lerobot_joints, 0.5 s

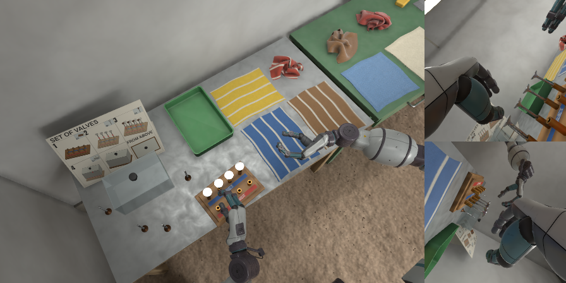R joints 91 69 -60 106 -14 31 2, 797 -222 174, 88 47 -1, -47 88 0, 41, tips 21 27 153, 30 88 155, 6 89 154. L joints 66 48 -31 135 2 -47 27, 740 137 190, 87 -3 -50, -41 53 -75, 34, tips 21 -31 154, 30 -85 155, 6 -86 155. Torso joints 292. Base. Camera 526 261 1268, 37 -20 -91, -58 -81 -6
{"right_j1.pos": 90.8, "right_j2.pos": 69.0, "right_j3.pos": -59.8, "right_j4.pos": 106.5, "right_j5.pos": -13.6, "right_j6.pos": 30.8, "right_j7.pos": 2.1, "right_grip.pos": 34, "right_thumb_x.pos": 21.2, "right_thumb_y.pos": 26.9, "right_thumb_z.pos": 153.0, "right_index_x.pos": 30.2, "right_index_y.pos": 88.0, "right_index_z.pos": 155.0, "right_middle_x.pos": 5.6, "right_middle_y.pos": 88.7, "right_middle_z.pos": 154.2, "left_j1.pos": 65.7, "left_j2.pos": 47.9, "left_j3.pos": -31.4, "left_j4.pos": 135.4, "left_j5.pos": 1.9, "left_j6.pos": -47.3, "left_j7.pos": 26.6, "left_grip.pos": 29, "left_thumb_x.pos": 21.4, "left_thumb_y.pos": -30.6, "left_thumb_z.pos": 153.5, "left_index_x.pos": 30.0, "left_index_y.pos": -84.9, "left_index_z.pos": 154.6, "left_middle_x.pos": 6.0, "left_middle_y.pos": -85.6, "left_middle_z.pos": 154.9, "t1.pos": 291.8, "forward.pos": 0.0, "left.pos": 0.0, "turn_left.pos": 0.0}

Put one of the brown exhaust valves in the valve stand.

{"right_j1.pos": 90.7, "right_j2.pos": 69.0, "right_j3.pos": -59.8, "right_j4.pos": 106.4, "right_j5.pos": -13.5, "right_j6.pos": 30.8, "right_j7.pos": 1.9, "right_grip.pos": 35, "right_thumb_x.pos": 21.1, "right_thumb_y.pos": 27.0, "right_thumb_z.pos": 153.0, "right_index_x.pos": 30.2, "right_index_y.pos": 88.0, "right_index_z.pos": 155.1, "right_middle_x.pos": 5.6, "right_middle_y.pos": 88.7, "right_middle_z.pos": 154.2, "left_j1.pos": 54.0, "left_j2.pos": 51.7, "left_j3.pos": -14.7, "left_j4.pos": 134.1, "left_j5.pos": 10.3, "left_j6.pos": -43.2, "left_j7.pos": 44.6, "left_grip.pos": 29, "left_thumb_x.pos": 21.3, "left_thumb_y.pos": -31.0, "left_thumb_z.pos": 153.5, "left_index_x.pos": 29.9, "left_index_y.pos": -84.3, "left_index_z.pos": 154.6, "left_middle_x.pos": 6.1, "left_middle_y.pos": -85.9, "left_middle_z.pos": 154.7, "t1.pos": 292.6, "forward.pos": 0.0, "left.pos": 0.0, "turn_left.pos": 0.0}
